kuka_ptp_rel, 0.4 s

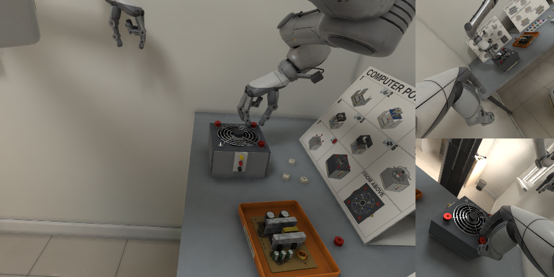R joints 60 35 -66 67 111 -81 -98, 622 -139 112, -2 4 -100, -68 73 4, 23, tips 15 31 134, 26 70 136, 7 70 136, -11 44 71. L joints 25 74 -34 136 71 -56 5, 498 255 272, 0 0 -100, -56 83 0, 31, tips 13 -18 134, 16 -84 136, 7 -47 80, -11 -43 71. Torso joints 849. Base. Camera -1 -447 438, 69 52 -50, 63 -77 7

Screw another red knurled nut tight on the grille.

R: PTP_REL {A1 6.25, A2 -11.92, A3 -8.05, A4 -12.07, A5 -9.17, A6 -19.93, A7 -38.27}
R: GRIP(23.0)
L: PTP_REL {A1 0.02, A2 -0.04, A3 -0.02, A4 0.10, A5 -0.13, A6 -0.07, A7 0.14}
L: GRIP(31.4)
